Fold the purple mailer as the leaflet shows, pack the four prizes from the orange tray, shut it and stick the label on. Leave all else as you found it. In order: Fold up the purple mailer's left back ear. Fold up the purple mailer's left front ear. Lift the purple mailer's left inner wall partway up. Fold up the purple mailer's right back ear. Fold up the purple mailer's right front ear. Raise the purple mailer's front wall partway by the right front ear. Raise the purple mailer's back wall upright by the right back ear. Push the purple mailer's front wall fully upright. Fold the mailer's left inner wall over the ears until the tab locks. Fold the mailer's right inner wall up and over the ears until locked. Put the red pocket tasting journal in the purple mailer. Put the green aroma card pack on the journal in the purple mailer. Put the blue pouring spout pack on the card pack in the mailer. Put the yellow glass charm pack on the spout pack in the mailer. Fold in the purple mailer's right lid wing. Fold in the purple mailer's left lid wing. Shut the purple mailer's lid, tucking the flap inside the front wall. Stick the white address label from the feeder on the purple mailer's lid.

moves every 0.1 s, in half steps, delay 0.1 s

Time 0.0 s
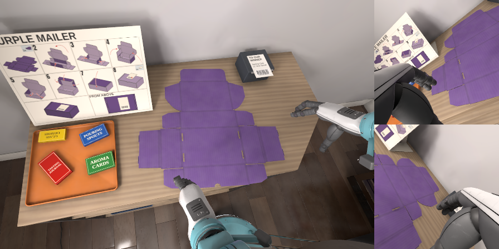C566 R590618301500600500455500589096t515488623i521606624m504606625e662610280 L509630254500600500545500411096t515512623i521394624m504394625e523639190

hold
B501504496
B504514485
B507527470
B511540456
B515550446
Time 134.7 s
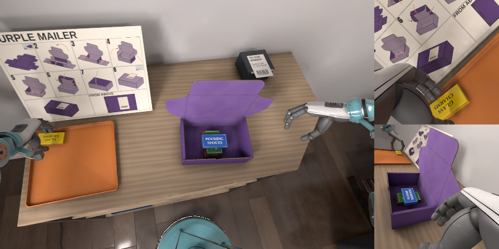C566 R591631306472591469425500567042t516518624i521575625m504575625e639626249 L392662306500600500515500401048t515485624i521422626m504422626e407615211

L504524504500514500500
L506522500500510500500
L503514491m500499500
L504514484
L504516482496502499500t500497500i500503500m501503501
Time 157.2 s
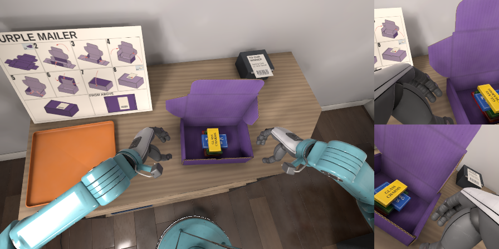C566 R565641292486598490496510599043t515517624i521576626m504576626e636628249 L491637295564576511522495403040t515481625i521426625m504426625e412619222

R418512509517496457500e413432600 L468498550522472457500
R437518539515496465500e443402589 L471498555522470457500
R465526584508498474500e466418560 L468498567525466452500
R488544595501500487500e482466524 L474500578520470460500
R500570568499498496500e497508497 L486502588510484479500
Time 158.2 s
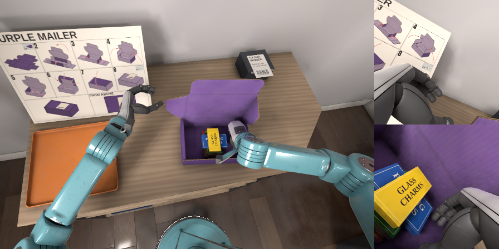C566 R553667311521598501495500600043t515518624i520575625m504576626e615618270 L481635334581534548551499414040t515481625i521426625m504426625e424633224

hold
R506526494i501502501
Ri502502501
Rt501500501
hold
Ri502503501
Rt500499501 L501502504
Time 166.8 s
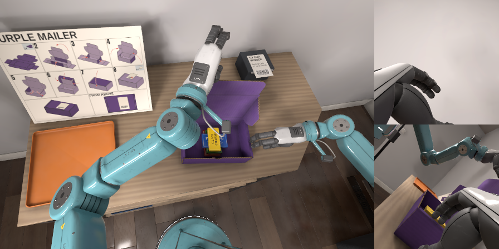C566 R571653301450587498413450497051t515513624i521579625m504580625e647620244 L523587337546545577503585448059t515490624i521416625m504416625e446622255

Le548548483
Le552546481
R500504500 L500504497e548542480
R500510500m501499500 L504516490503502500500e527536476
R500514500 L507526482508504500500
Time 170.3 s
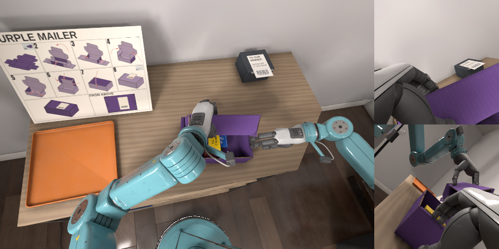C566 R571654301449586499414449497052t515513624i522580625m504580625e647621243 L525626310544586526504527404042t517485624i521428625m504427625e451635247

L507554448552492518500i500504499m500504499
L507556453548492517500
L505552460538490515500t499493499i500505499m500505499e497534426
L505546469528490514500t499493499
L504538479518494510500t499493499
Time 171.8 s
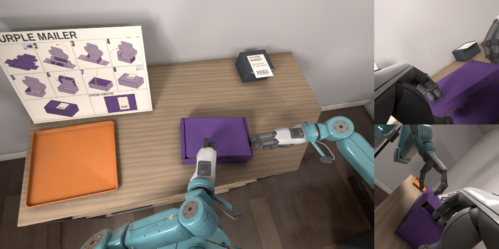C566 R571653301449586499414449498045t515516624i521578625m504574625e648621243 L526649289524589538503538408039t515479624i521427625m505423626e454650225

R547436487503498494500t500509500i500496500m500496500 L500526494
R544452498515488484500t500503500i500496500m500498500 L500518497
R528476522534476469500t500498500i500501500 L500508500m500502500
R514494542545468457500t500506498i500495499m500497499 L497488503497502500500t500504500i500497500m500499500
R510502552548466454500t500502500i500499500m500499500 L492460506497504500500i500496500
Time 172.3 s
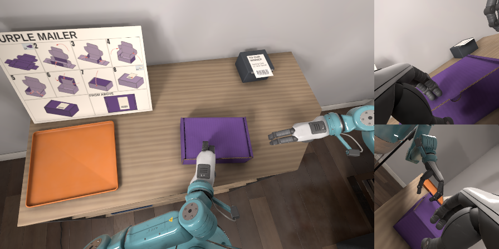C566 R581641303464593509408466480028t515525624i521569625m504567625e652612243 L526653288525590537503538407042t515481624i521426625m505421625e453651222

R509504554546468456500t500507499i500496500m500498500e475476548 L468444521493520504500t500504501i500496501e473476536
R507506549544472459500t501515496i500491498m500496499 L437454541486542511500e439462533
R505506547541474462500t500499501i500500501m500501501 L413462554483558514500e427454529
R506508545541472462500 L406464559480564514500t500501500e438452534
R509508548542470460500m500503501 L407464557479564513500e447442548
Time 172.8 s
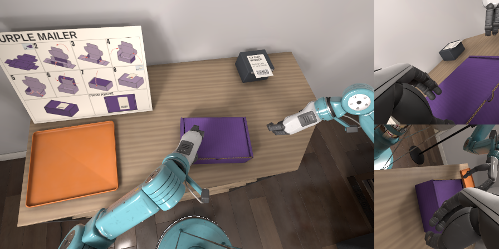C566 R584643316491592538412510453011t516537622i521561624m504564624e646607255 L514643295526594522476528407049t515485624i522421626m505421625e444644229

R512508551544470459500 L437472539486546509500
R510510552546468456500t500498500 L473486516
R513512555551466454500
R515512556551466454500
R513512558549468456500
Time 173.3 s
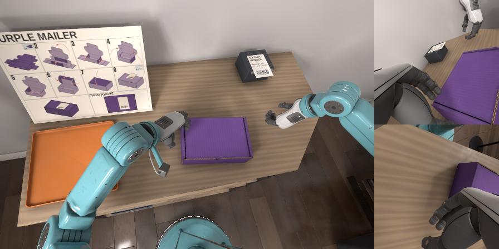C566 R587644331506569572442562446024t515527625i521567626m504567625e642605260 L501637303524597505446517418050t515486624i521421626m505421625e436635236

R515514556549468456500
R515516556549466453500
R513516558548466454500
R507520564538474464500
R502524569524484479500
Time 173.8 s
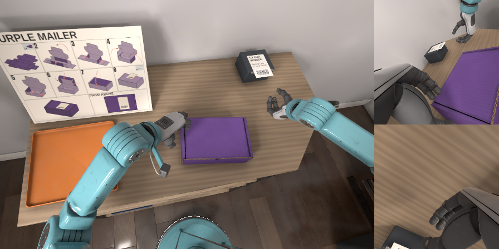C566 R591646349499525597493597475025t515527624i521567626m504567625e640608261 L501637303524597505446517418050t515486624i521421626m505421625e436635236

R493528575511494491500
R488530578504498499500
R489522554
R496510521
hold
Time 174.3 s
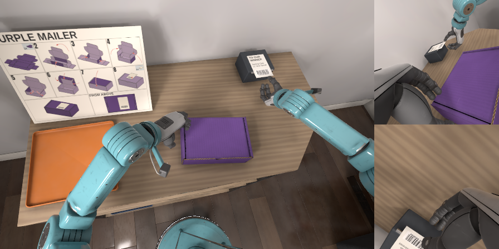C566 R588652366495517598502598483025t515527624i521567626m504567625e629611267 L501637303524597505446517418050t515486624i521421626m505421625e436635236

hold
hold
hold
R499502518t500502500i500497500m500498500
R495504537t500503499i500497499m500499499
R490504544t500505499i500496499m500498499
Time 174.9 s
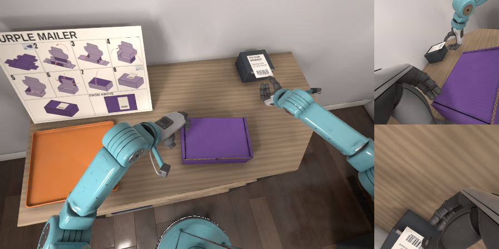C566 R589652367495518598501598483024t515527624i521566626m504566625e628611268 L501637303524597505446517418050t515486624i521421626m505421625e436635236

R492502540500502500500t500505500i500496500m500495500
R496500524t500503500i500496500m500496500
R499500510t500502500i500496500m500496500
Rt500503500i500495500m500495500
R500500500i500495500
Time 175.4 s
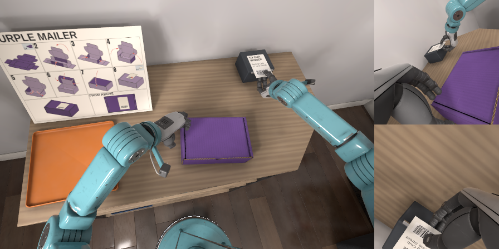C566 R587653375496518598501598482013t515533624i521560625m504561625e620610272 L501637303524597505446517418050t515486624i521421626m505421625e436635236

Rt500503500i500495500m500496500
Rt500503500i500495500m500495500
Rt500504500i500495500m500495500
Rm500495500
Rt500504500m500496500
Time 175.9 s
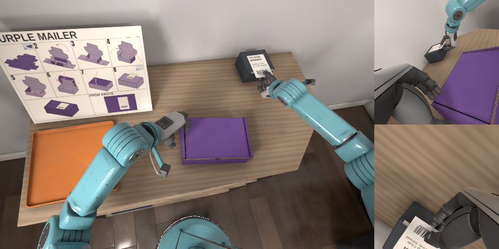C566 R587653375496518598501598482003t516536624i521554626m504555625e620610272 L501637303524597505446517418050t515486624i521421626m505421625e436635236

Rt500501500m500499500
Rt500503499i500497499
Rm500500499
Rt500504499i500495499m500498500
Rm500498500
hold
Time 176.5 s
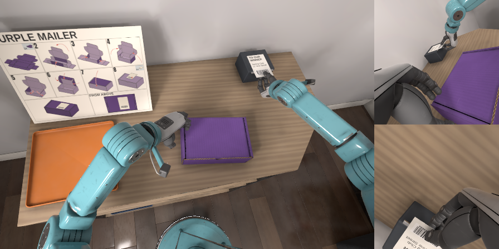C566 R587653375496518598501598482000t515538624i521551626m504552625e620610272 L501637303524597505446517418050t515486624i521421626m505421625e436635236

Rm500499499
Ri500497499
hold
hold
R499480507
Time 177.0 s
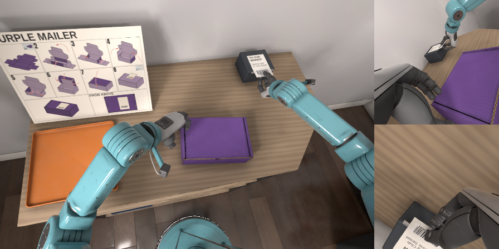C566 R587653375496518598501598482000t515538625i522550626m504551625e620610272 L501637303524597505446517418050t515486624i521421626m505421625e436635236

R499462516
R496452521
R496452521
R496446513
R500444492
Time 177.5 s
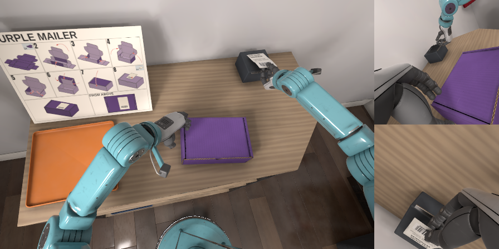C566 R586643379496518598501598482000t515538625i522549625m504551625e618605274 L501637303524597505446517418050t515486624i521421626m505421625e436635236

R510450459 L500500497
R515462431
R521474411
R521480411t501505498
R514490441
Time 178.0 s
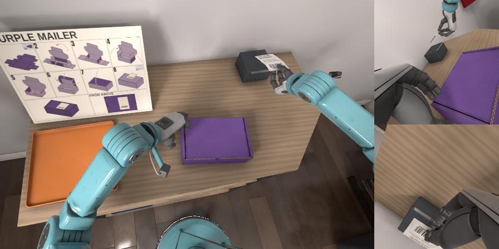C566 R590632364496517598501598483000t515538625i522550625m504551625e631602269 L501637302524597505446517418050t515486624i521421626m505421625e436635236

R506496477
R500502497
hold
hold
hold
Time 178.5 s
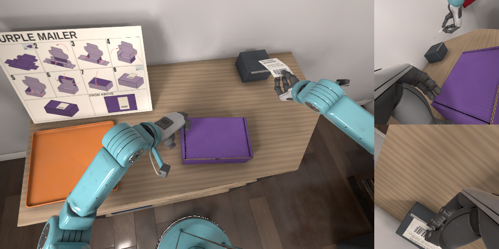C566 R591631359496517598501598483000t515538624i522550625m504551625e637602265 L501637302524597505446517418050t515486624i521421626m505421625e436635236

hold
hold
hold
R467502462493502499500
R436502425489506497500
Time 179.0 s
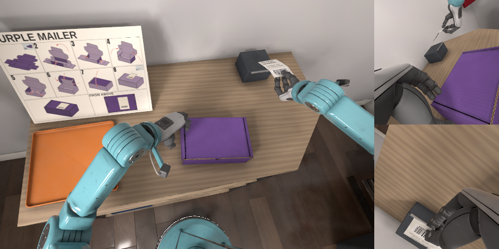C566 R590631358497518598501598482000t515538624i522550625m504551625e637602265 L501637302524597505446517418050t515486624i521421626m505421625e436635236

R423502407486506497500
R424502409486506497500 L501500501500504500500t500497500i500503500m499502500
R424502409484508499500 L516502513500518506500t500491500i500509500m499508500
R423502410486508500500 L527504524501532513500t500488500i500512500m500512500
R423504410486508497500 L536504529503540514500t500497500i500502500m500501500
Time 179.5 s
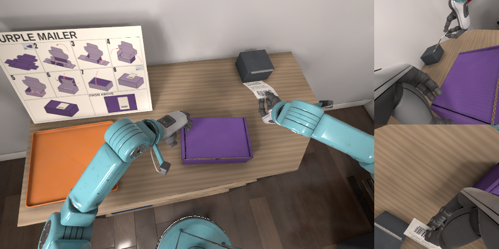C566 R571632334503530595501595470000t515538624i522550625m504551625e631604269 L503638304521598503439516422041t515481624i521426626m504425625e437634238

R423504407486508497500e435502529 L537504528503540514500t501488498i499508498m500503499
R423502407484508499500e434482533 L536504527503540514500t500498500i500502500m500503500
R424500409484508499500e430464534 L534504528502542516500t500497500m500504500
R424502409484506499500e422454533 L536506527503542517500m500504501
R426504413486506497500e418450529 L538506524503540514500t500491498i500506498m500502499
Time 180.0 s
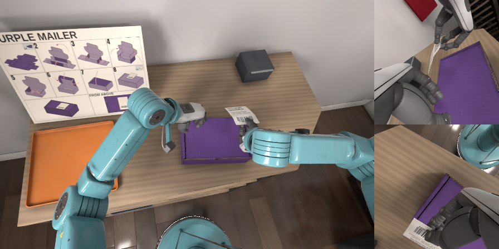C566 R551633310509542590500591458000t515538624i522550625m504551625e614602277 L512639311508600499413506451027t515474624i521433626m504431625e445626252

R436514425487506499500e425456522 L545508519503536511500t500499500i500501500m500502500
R450524445490506499500e439466513 L555508518501534507500
R472540475e466482506 L568512514501530504500t500504501i500497501
R490550499e489502500 L575514509501528501500
R499548510 L576516508500526500500
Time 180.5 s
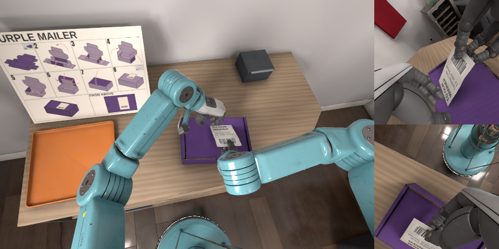C566 R539640296514549586500587451000t515538624i522550625m504551625e597592281 L526642316500600499402500481024t515472624i521434626m504433625e459619262

R500538508 L571514505501524499500
R500522503499500501500 L545508503501516499500
R500508500499500501500
L500500500
hold
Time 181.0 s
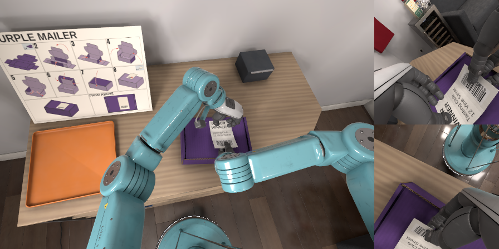C566 R539647297514549586499587450000t515538624i522550625m504551625e597595281 L538644317500600500400500496024t515473624i521433626m504433625e472615266

hold
L500514500
L499530499
L497538500
Rt501503499 L499534501
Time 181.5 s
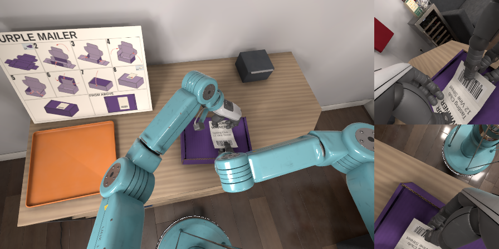C566 R539647297513550586499587450000t515538624i522550625m504551625e597595281 L538648317500600500400500495024t515473624i521433626m504433625e472616265

R499496501t500501500i500499500m500499500 L500520500
R499496504t500499500i500501500m500501500 L499518499m500499500
R500494506t500499500i500501500m500502500
R500494506t500501500i500501500m500501500
R500494506t500501500 Lm500499501
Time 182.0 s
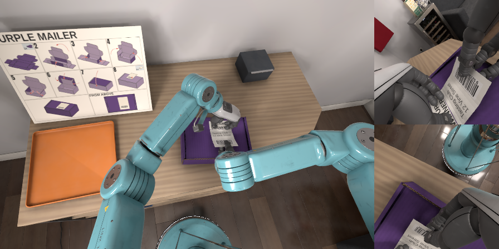C566 R539646297513550586499587450000t515536625i521548625m504552625e597595281 L538649317500600500400500495025t515473624i521434625m504433625e472617264

R500494506500502503500t500498499i500507501m500503500 Li500499500
R503496503502510516500t500491499i500517500m500511500 Lt499500501
R506500500506518531500t500489499i501520499
R508502500506522540500t500493500i500520497 Li499499500m500499501
R508502497506522540500t500500501i500511498
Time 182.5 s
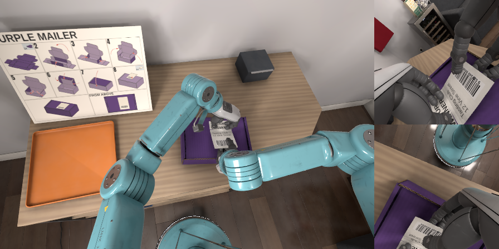C566 R539645298513549586482587453020t515528624i522563625m504563625e601596281 L538649317500600500400500495025t515473625i521433625m504433625e472617264

R506502491504514524500i499500501 Lt499500500i500501500
R503502486i500494502 Li501500500
R501500487t500502500
R501500490i500496500m501497498 Lm500498501
Rm500499500
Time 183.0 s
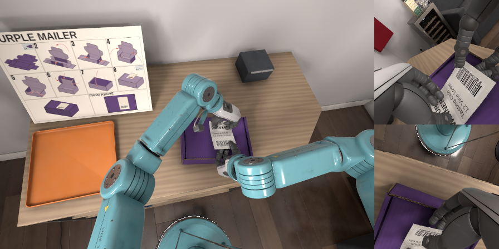C566 R540645295513549586466584458020t515530625i521565626m504564625e608599279 L538649317500600501400500495025t515473624i521433625m504434625e472617264

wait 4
R500502503
hold
hold
R500500503
Lt498500500
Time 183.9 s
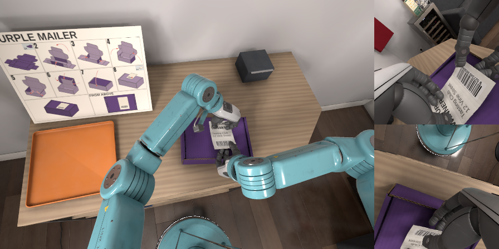C566 R540645295513549586466584457018t515530625i521564625m504563625e608599279 L538649317500600501400500495025t515473624i522433625m504433625e472617264

Lm500497501
R500500497t500495500i500505500m500506500
R501500487t500489500i500511500m500511500
R501494476t500484500i500516500m500515500
R504486470t500482500i500518500m500516500
